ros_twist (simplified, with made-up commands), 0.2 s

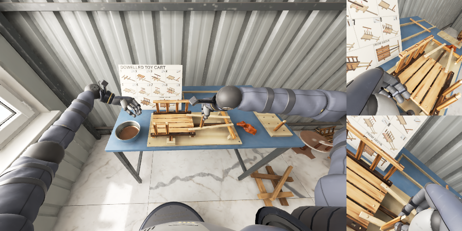R 495 -202 173, 0 0 -100, 100 -9 0, 0, tips 15 35 124, 16 55 126, 7 45 62, -10 43 56, -22 42 51. L 587 137 139, -61 -52 -60, -73 66 17, 20, tips 15 -29 124, 21 -64 126, 4 -64 125, -12 -65 122, -28 -67 110. Base. Camera 130 -9 585, 68 -8 -73, -11 -99 0

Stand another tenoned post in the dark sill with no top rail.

right_twist: {linear: {x: -0.014, y: 0.232, z: -0.008}, angular: {x: 0.00, y: 0.00, z: 0.00}}
right_gripper: {position: 0.000}
right_thumb: {thumb_x: 0.000, thumb_y: 0.000, thumb_z: 0.000}
right_index: {index_x: 0.000, index_y: 0.000, index_z: 0.000}
right_middle: {middle_x: 0.000, middle_y: 0.000, middle_z: 0.000}
right_ring: {ring_x: 0.000, ring_y: 0.000, ring_z: 0.000}
right_little: {little_x: 0.000, little_y: 0.000, little_z: 0.000}
left_twist: {linear: {x: 0.000, y: 0.000, z: 0.000}, angular: {x: 0.00, y: 0.00, z: 0.00}}
left_gripper: {position: 0.020}
left_thumb: {thumb_x: 0.000, thumb_y: 0.000, thumb_z: 0.000}
left_index: {index_x: 0.000, index_y: 0.000, index_z: 0.000}
left_middle: {middle_x: 0.000, middle_y: 0.000, middle_z: 0.000}
left_ring: {ring_x: 0.000, ring_y: 0.000, ring_z: 0.000}
left_little: {little_x: 0.000, little_y: 0.000, little_z: 0.000}
cmd_vel: {linear: {x: 0.000, y: 0.000}, angular: {z: 0.00}}
